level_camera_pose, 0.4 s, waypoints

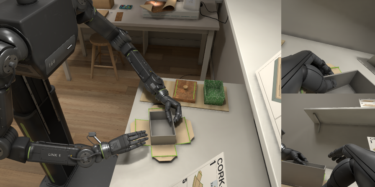R -42 735 577, 67 48 56, 67 -73 -17, 81, tips 13 -10 103, 17 88 105, 3 90 105, -11 90 102, -23 88 86. L 117 753 681, -9 47 -88, -99 5 13, 4, tips 14 -29 104, 17 -47 105, 4 -46 105, -11 -43 103, -23 -43 92. Base. Camera 1602, -2 66 75, 100 3 0
R490684394567548556567427483081t500500500i500500500m500500500r500500500l500500500 L529688420491547412401505513004t500500500i500500500m500500500r500500500l500500500 B500500500

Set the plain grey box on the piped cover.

Ri500502499m500501500 L529688420491547412401505513023t499511500i500493500m500492500r500488500l500488500
